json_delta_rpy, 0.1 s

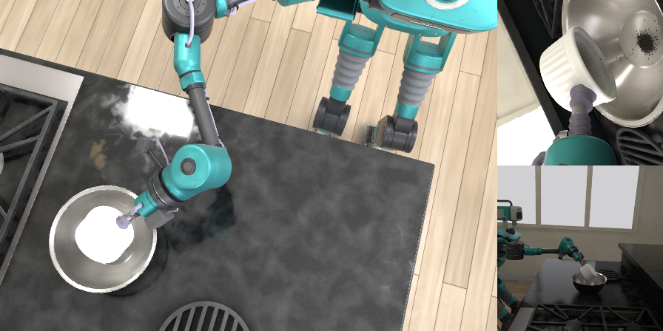R 633 -427 135, 59 -62 -51, -44 29 -85, 0. Camera 734 -176 1060, -27 -7 -96, -27 96 0

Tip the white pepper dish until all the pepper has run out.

{"arm": {"position": {"x": -3.4, "y": 1.1, "z": -2.0}, "rotation": {"roll": -0.1, "pitch": -3.5, "yaw": -1.4}}}
